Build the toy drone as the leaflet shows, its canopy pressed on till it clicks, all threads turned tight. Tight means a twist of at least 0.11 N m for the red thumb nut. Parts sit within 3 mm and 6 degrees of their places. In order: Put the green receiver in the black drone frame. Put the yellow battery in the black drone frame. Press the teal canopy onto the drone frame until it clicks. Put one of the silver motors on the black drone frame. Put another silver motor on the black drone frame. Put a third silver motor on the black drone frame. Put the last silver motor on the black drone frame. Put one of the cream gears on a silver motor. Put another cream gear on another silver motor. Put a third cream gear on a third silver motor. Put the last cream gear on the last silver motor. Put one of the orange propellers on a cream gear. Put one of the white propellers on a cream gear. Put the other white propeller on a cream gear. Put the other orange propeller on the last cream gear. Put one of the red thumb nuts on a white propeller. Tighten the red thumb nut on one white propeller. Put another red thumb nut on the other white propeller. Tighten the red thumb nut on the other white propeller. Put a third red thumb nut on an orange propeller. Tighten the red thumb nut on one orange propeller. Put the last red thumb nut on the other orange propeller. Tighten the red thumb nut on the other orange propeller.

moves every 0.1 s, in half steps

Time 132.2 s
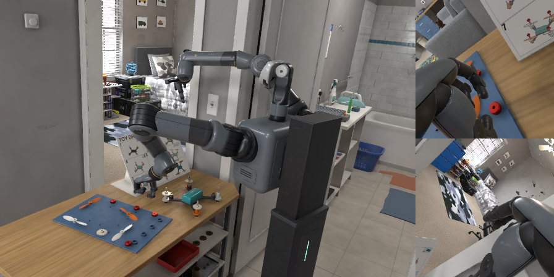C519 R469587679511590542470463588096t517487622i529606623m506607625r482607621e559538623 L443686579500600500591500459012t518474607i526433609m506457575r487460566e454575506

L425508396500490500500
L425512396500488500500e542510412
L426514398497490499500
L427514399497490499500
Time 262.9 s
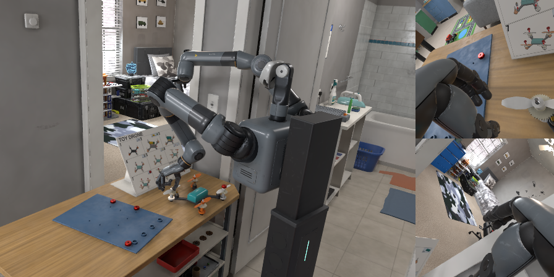C519 R470587679511590542470463588096t517487622i529606623m506607625r482607621e559538623 L467679592501600500599499510033t517478623i526428625m506428624r487460567e461561553

L389522459500464500500e448556410
L393528461500466500500e465550430
L401532463498468501500e478540450
L417536470499474503500
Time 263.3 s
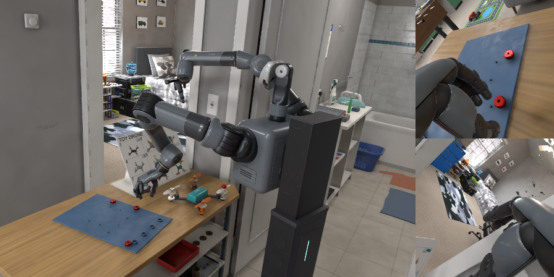C519 R469587679511590542470463588096t517487622i529606623m506607625r482607621e559538623 L444686584501600500594500535033t517478623i526428625m506428624r487460567e452572536

L435540479501482502500
L461540487
L484534493500498500500
L496520500
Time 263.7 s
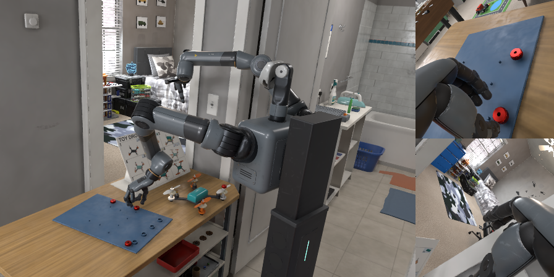C519 R469587679511590542470463588096t517487622i529606623m506607625r482607621e559538623 L436694581501600500591500541033t517478623i526428625m506428624r487460567e451577536

L501506502
hold
hold
hold
hold
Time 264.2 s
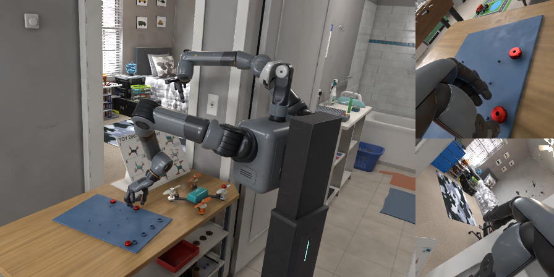C519 R469587679511590542470463588096t517487622i529606623m506607625r482607621e559538623 L437695581500600500591500540033t517478623i526428625m506428624r487460567e451578537

L500506504
L498512508501498502500
L498516508
L500518507
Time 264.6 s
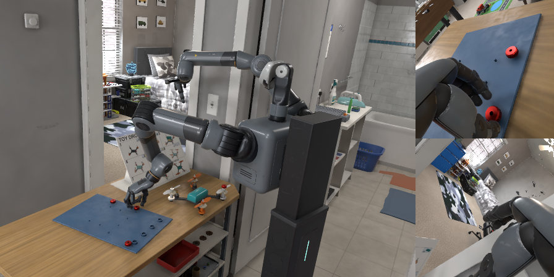C519 R469587679511590542470463588096t517487622i529606623m506607625r482607621e559538623 L436697583500600500591500541033t517478623i526428625m506428624r487460567e451580539

L500516504
L500514500
L500510500
L500506500
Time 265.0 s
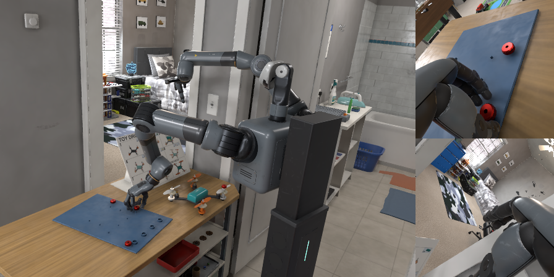C519 R469587679511590542470463588096t517487622i529606623m506607625r482607621e559538623 L436700583500600500591500541033t517478623i526428625m506428624r487460567e451582541

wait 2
Lt500495500i500505500m500505500
hold
Li500505500m500505500
Lt500496500i500505500m500505500
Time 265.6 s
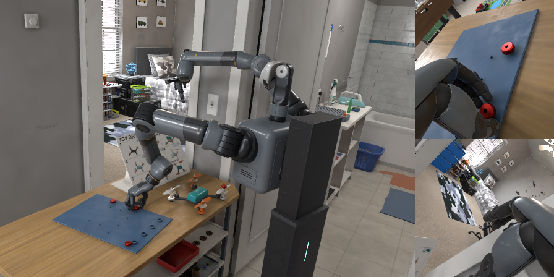C519 R469587679511590542470463588096t517487622i529606623m506607625r482607621e559538623 L436700583500600500591500541025t517474624i525433625m506432624r487460567e451582541

Lt500496500i500505500m500505500
Lt500496500i500505500m500505500
Lt500501500m500505500
Lt500497499i500502499m500501499
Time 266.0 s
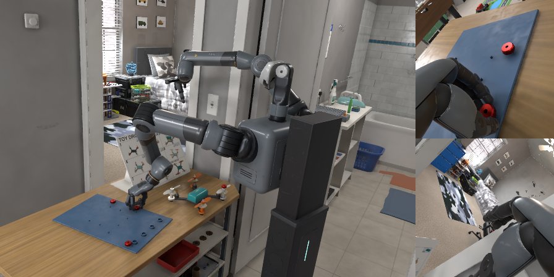C519 R469587679511590542470463588096t517487622i529606623m506607625r482607621e559538623 L436700583500600500591500541019t517473624i525437625m506437625r487460567e451582541

Lt501493498i500503499m500501499r500500498
Lt501488497i500504498m500502498r500500497
L500492500t501488497m500504498
L500474500i500505499r500500497
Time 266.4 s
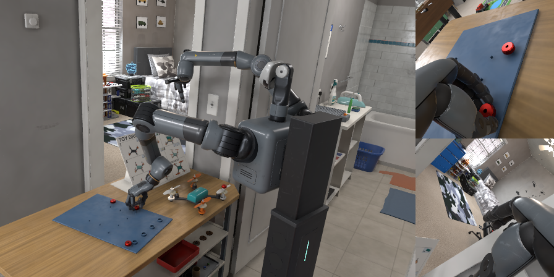C519 R469587679511590542470463588096t517487622i529606623m506607625r482607621e559538623 L436700583500600500591500541018t517472623i525437624m506437624r487460564e451582540

L508454505500488500500t501490498r500500497
L519436512502468499500r500500497
L525434517502446499500r500500497
L530448521502428499500e506494529
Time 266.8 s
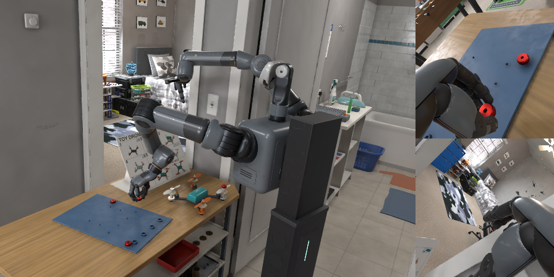C519 R469587679511590542470463588096t517487622i529606623m506607625r482607621e559538623 L439687585499600501579500561018t517471623i525437625m506437624r487460561e451577539

L533462522501416497500r500499497
L531470523501412497500
L530476521501412497500
L532480520502414499500m500504499r500499499
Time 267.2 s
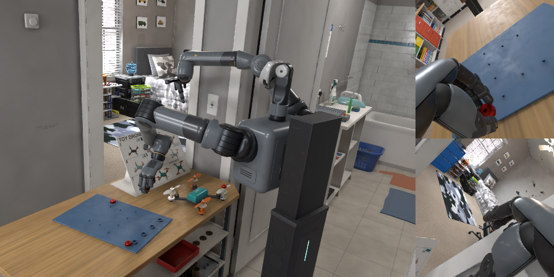C519 R469587679511590542470463588096t517487622i529606623m506607625r482607621e559538623 L445680590500600500534500594018t517471623i525437625m506437624r487459558e452580546

L531484519502414499500
L529486520503412498500e499518506
L529488520503412498500
L529488520503414498500
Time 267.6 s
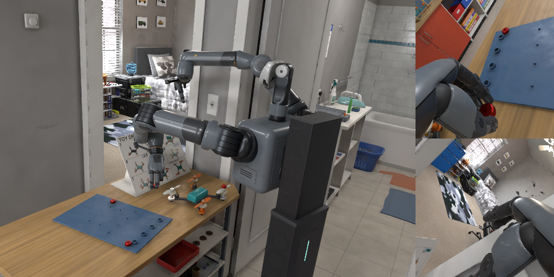C519 R469587679511590542470463588096t517487622i529606623m506607625r482607621e559538623 L452676595499600500461500592018t517471623i525437625m506437624r487458557e452584547

L529490520503414498500
L528492518503412498500
L529494520503412498500
L529494520503412498500
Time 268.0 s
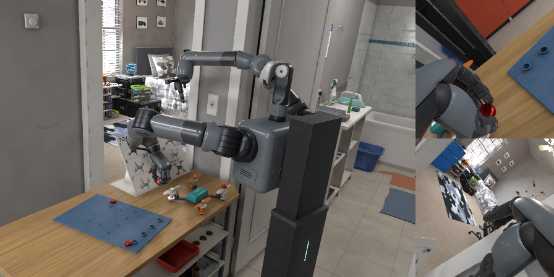C519 R469587679511590542470463588096t517487622i529606623m506607625r482607621e559538623 L459674600499600500413500549018t517471623i525437625m506437624r487458557e450587540

L529496520503412498500e493494448
L528498518503412498500e495490444
L529498520503414498500e498490440
L531500519503414498500
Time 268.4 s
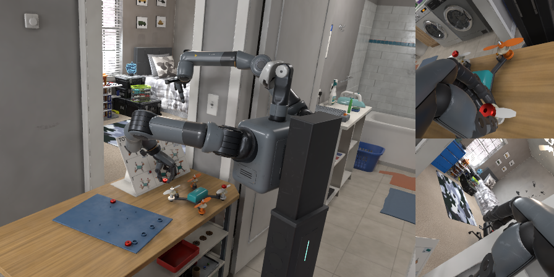C519 R469587679511590542470463588096t517487622i529606623m506607625r482607621e559538623 L465673604500600499401500485018t517471623i525437625m506437624r487458557e449585529

L532506520504412500500
L533512522504412500500
L529520520503432498500
L517532513502462499500
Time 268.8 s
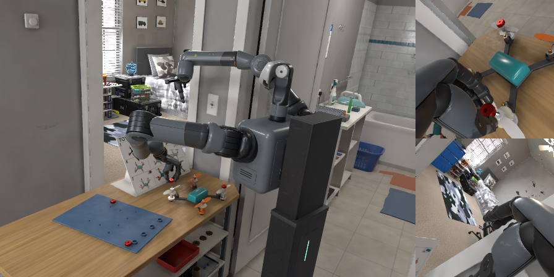C519 R469587679511590542470463588096t517487622i529606623m506607625r482607621e559538623 L472675609500600499428500431018t517471623i525437625m506437624r487458557e449584520

L508532505503486501500
hold
hold
hold
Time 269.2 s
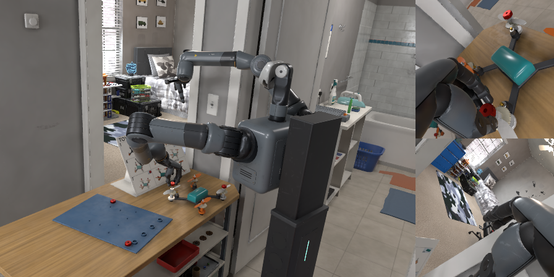C519 R469587679511590542470463588096t517487622i529606623m506607625r482607621e559538623 L473679609500600500432500427018t517471623i525437625m506437624r487458557e449585520

hold
L501500502
L501502502
L499504503
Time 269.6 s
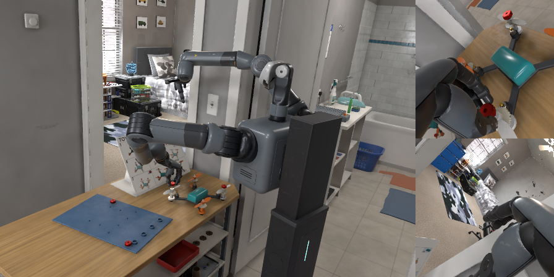C519 R469587679511590542470463588096t517487622i529606623m506607625r482607621e559538623 L473679610500600500432500427018t517471623i525437625m506437624r487458557e449585520

L500508504
L502508506
L502508506
L502508506
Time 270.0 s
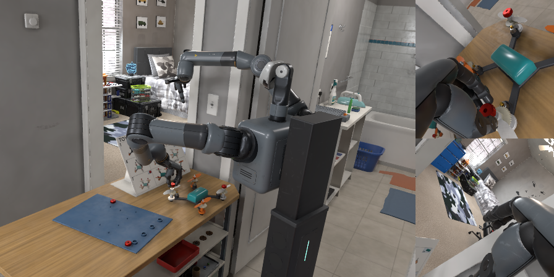C519 R469587679511590542470463588096t517487622i529606623m506607625r482607621e559538623 L473681611500600500432500427018t517471623i525437625m506437624r487458557e449587522

L500508504
hold
L497502499
L499502498
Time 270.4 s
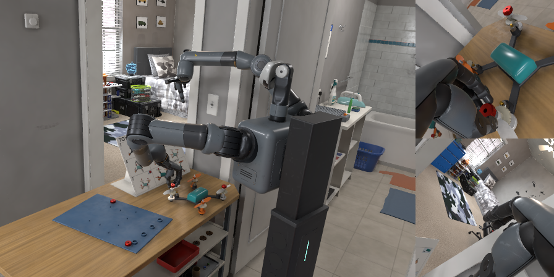C519 R469587679511590542470463588096t517487622i529606623m506607625r482607621e559538623 L473682611500600500432500427018t517471623i525437625m506437624r487458557e449587523

L501502497
L502502496t500491498i500506498r500499499
L503502498
L504504502
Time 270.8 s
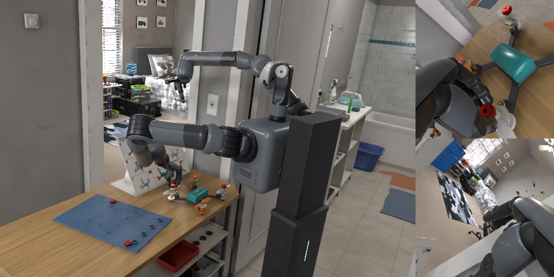C519 R469587679511590542470463588096t517487622i529606623m506607625r482607621e559538623 L473683611500600500432500427018t516471623i525438625m506437624r486457556e449588522

hold
L501504502
L500506500
L500506500
hold
